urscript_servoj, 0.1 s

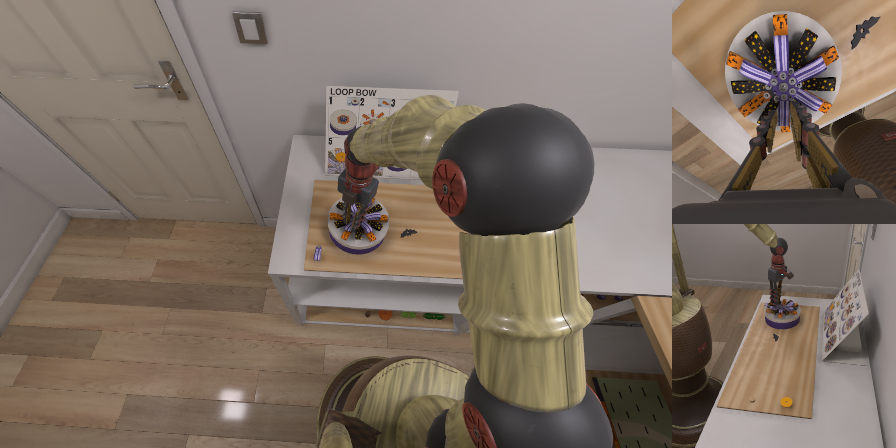R joints -34 16 24 96 5 47 -136, 471 323 117, -8 2 -100, -23 -97 0, 22. Torso joints 176. Base. Camera 39 219 851, 48 17 -86, 34 -94 0
servoj([-0.5988, 0.2848, 0.4221, 1.6675, 0.0874, 0.8203, -2.3685])
rq_move(213)
set_torso([0.176])
set_base([0.000, 0.000, 0.0000])

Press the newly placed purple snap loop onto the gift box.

servoj([-0.5350, 0.3634, 0.3809, 1.5783, 0.2128, 1.0065, -2.5024])
rq_move(255)
set_base([0.000, 0.000, 0.0003])
